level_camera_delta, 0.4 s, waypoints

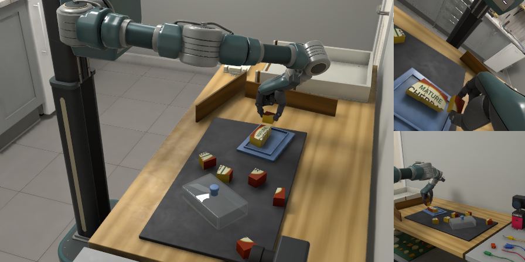R 210 685 1208, -1 100 1, -88 -1 47, 14, tips 15 26 124, 15 66 126, 6 45 63, -10 43 56, -22 41 51. Base. Camera 758, 0 52 85, 100 0 0

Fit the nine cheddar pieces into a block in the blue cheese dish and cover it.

R499519498500499500486t501513497i502488497m500500500r500500500l501499501 B500500500
